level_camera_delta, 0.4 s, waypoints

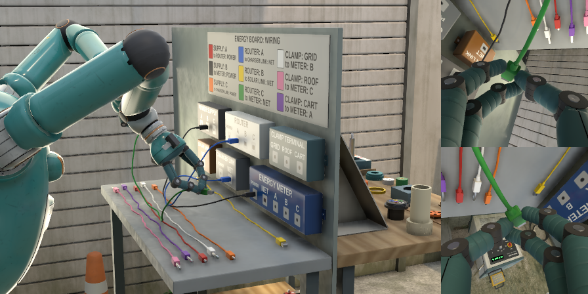R -54 367 1404, 64 74 -20, 62 -34 70, 0, tips 0 -10 144, 12 15 147, -12 -5 143. L -230 291 1801, 28 74 61, -96 26 12, 0, tips 0 9 144, 12 -16 148, -12 3 142. Base. Camera 510, 0 19 98, 100 1 0

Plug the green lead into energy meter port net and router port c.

R548496544503465498501t500520489i500478490m500490494 L549465434500533500500t500488494i500522490m500502499 B500500500
